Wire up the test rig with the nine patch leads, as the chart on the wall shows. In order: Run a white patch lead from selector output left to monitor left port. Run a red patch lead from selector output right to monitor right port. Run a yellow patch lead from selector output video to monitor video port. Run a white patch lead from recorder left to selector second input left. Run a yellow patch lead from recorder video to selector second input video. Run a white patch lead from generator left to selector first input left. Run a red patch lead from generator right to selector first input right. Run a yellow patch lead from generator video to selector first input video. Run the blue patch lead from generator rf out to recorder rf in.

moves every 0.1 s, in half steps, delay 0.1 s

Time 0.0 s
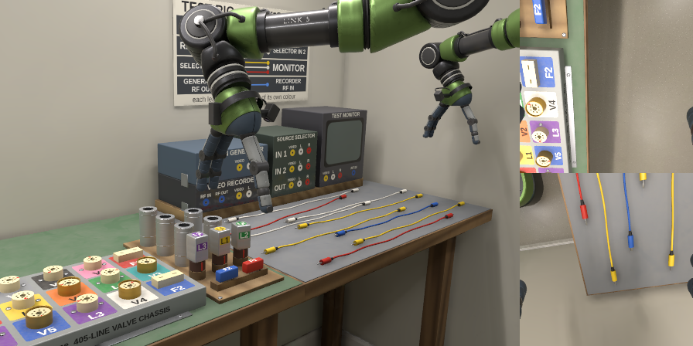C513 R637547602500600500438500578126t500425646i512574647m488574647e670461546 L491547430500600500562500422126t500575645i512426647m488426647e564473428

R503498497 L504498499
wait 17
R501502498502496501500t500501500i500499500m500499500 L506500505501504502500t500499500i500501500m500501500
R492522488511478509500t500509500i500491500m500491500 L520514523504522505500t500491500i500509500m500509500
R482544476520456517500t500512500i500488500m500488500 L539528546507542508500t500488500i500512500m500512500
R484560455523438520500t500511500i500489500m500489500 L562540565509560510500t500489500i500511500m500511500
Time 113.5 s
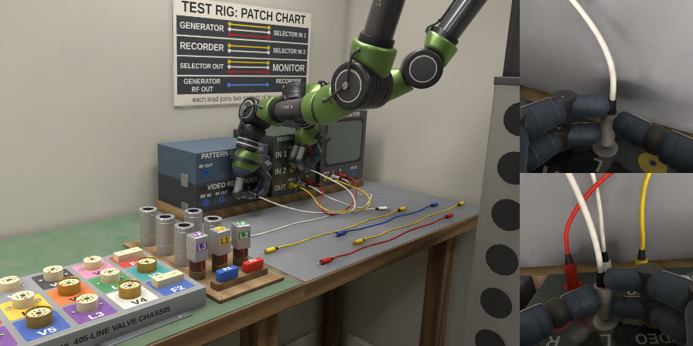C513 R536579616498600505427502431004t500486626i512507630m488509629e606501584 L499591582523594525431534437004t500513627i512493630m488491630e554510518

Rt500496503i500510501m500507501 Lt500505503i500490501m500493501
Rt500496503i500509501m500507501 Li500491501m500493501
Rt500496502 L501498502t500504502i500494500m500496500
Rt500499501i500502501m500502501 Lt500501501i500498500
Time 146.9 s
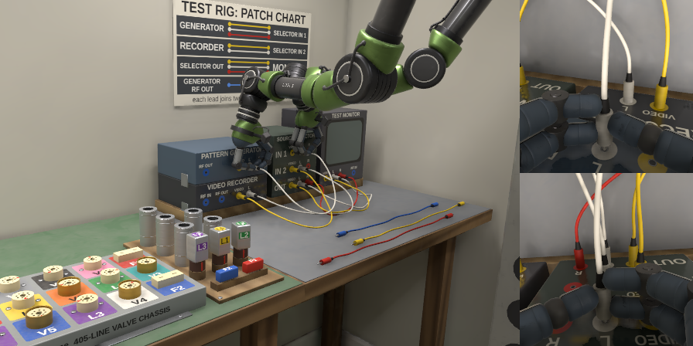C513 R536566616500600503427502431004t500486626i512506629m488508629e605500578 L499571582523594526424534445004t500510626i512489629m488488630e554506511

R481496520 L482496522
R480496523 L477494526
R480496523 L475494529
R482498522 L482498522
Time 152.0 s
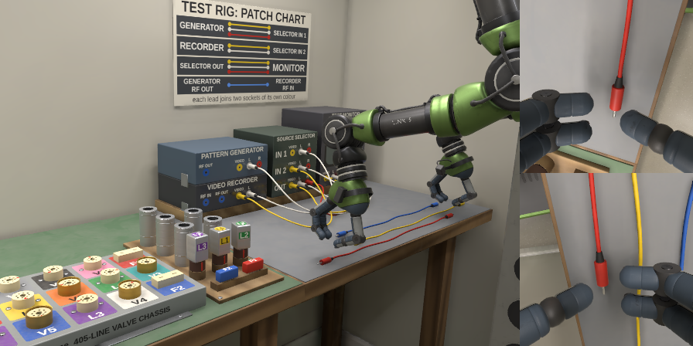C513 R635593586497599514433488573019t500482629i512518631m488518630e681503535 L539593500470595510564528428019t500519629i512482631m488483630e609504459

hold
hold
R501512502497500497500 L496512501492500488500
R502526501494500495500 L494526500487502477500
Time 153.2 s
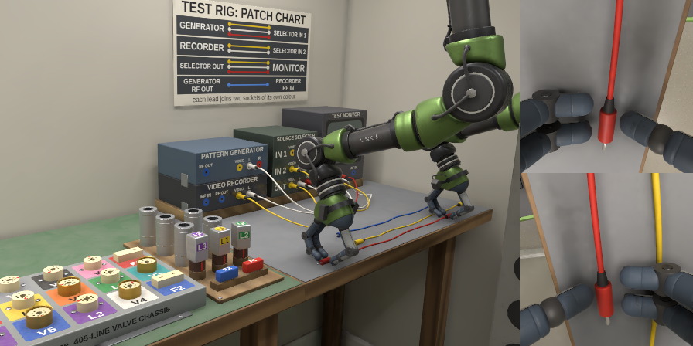C513 R635604586501600508433495574017t500484627i512518630m488518630e674507540 L538604500492600499567505425017t500517627i512482630m488483630e595510471

Lt500502503
Rt500499502i500497500m500498499 Lt500502502m500501500
Rt500502500i500495499m500496498 Lt500499501i500503500m500503499
Rt500505499i500493498m500494497 L499514502t500496500i500506499m500505498
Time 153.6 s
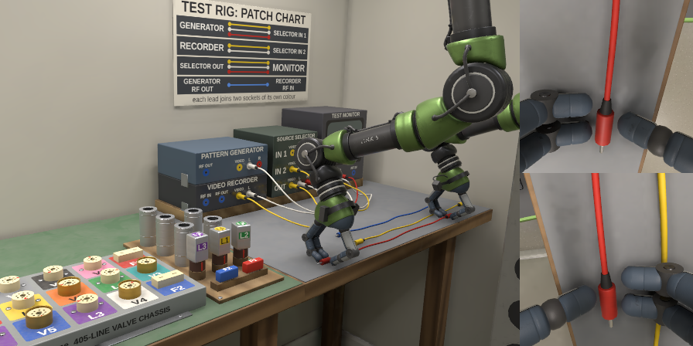C513 R635604586501600507434495575016t500484626i512519629m488517630e674507540 L538604500492600499567505426017t500517626i512482629m488483630e595510471

Rt500508497i500491497m500492496 Lt500492497i500508497m500508496
Rt500508497 Lt500490496i500509497m500508496
Rt500506498i500493499m500494498 Lt500492497i500507498
Rt500506499 Lt500494499i500506500m500506498
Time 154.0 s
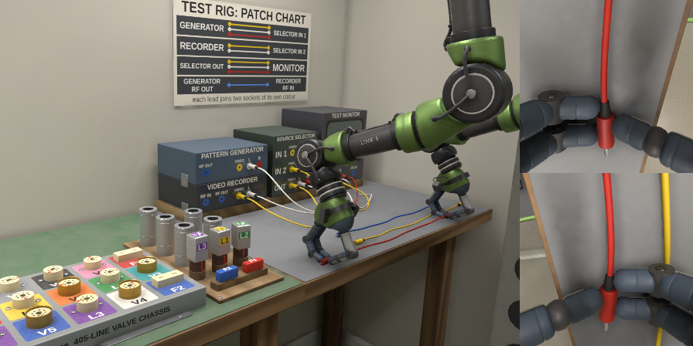C513 R635605586501600508434495575006t500489623i512513626m488512627e674507540 L538605500492600500567505426006t500511623i512488626m488489628e595510471

R498500501 L502500499i500506500
R498488499i500494499m500494498 L502488499t500494499
R497480497t500506498 L504480499t500493498i500506499m500507497
R497474497t500507497i500493498m500492497 L504474501i500507498m500508497
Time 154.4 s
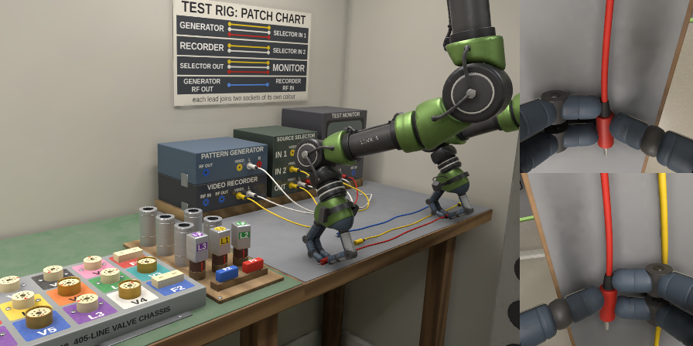C513 R635605586501600508434495575005t500490625i512512628m488512629e674507540 L538605500492600500567505426005t500511625i512489628m488488629e596510471

R492466500502500501500 L500466508501500504500t500492496m500509496
R482456510505500503500t500508496i500492497m500491496 L494454521505500511500i500508496
R477456513506500505500 L491456524506500513500
R482470510i500492496 L493470519t500491496i500508496
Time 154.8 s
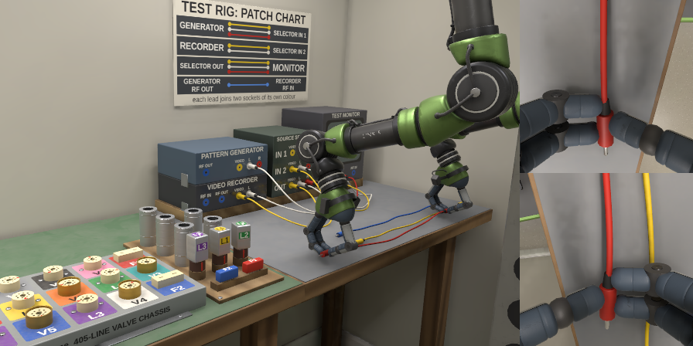C513 R634599587501600509434494574004t500490625i512511629m488512629e676506539 L538599501490599500566507426004t500510626i512489629m488489629e597509469

R491486505
hold
hold
hold
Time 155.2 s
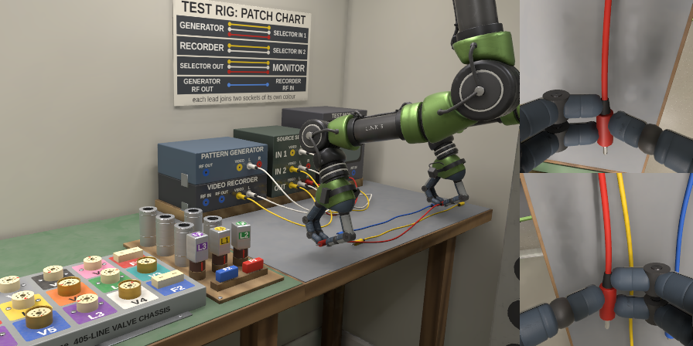C513 R631595588499599511434492574004t500490625i512511629m488512630e677506539 L537595504486599502566511426004t500510626i512489629m488489630e598509467

R473474502507478510500 L497478526502522508500t500491495i500509496m500510495
R443448505512454519500 L495456552504544513500
R420428506514436525500 L493436573506562519500
R412422506513430523500 L493430580506568519500
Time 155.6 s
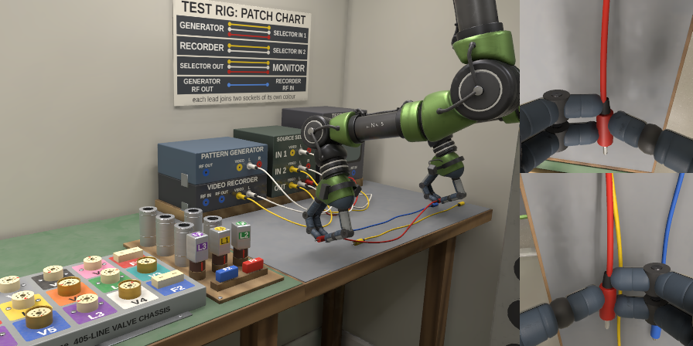C513 R626591589491599514424484563004t500490625i512511629m488511630e681505541 L536591509482598506554515417004t500510626i512489630m488489630e597508463

R408420507513428523500 L492428582506568519500
R406418508514428525500 L490430583503568518500
R407418510514428525500 L490430585501568516500
R405420510515428521500 L488430585498570515500
